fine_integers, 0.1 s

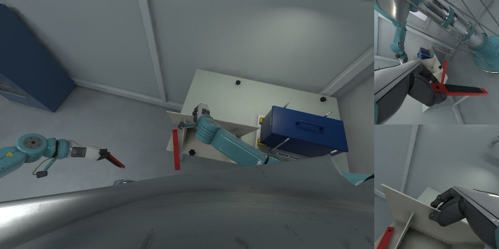R 445 -101 1030, 27 21 -94, 88 -44 16, 0, tips 17 39 123, 27 49 124, 4 53 125. L 325 300 1041, 36 -11 -93, 25 97 -2, 13, tips 16 -27 124, 16 -64 125, 7 -45 62. Base. Head -8 62. Camera 75 -8 1672, 47 -6 -88, -14 -99 0
44477,-10115,102965,-25886,-16463,-5393,0,1708,3888,12348,2721,4932,12358,393,5350,12467,32460,29965,104141,3462,27364,-966,1255,1606,-2705,12412,1600,-6433,12510,665,-4487,6214,0,0,0,-1376,10824

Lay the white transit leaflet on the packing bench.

44559,-10175,103114,-25874,-16441,-5383,0,2148,6696,10965,1957,3728,11684,455,4470,12009,32548,29945,104207,3469,27365,-960,0,1677,-4400,11915,1744,-4873,11988,664,-4492,6209,4840,-1774,-1,-1354,10816
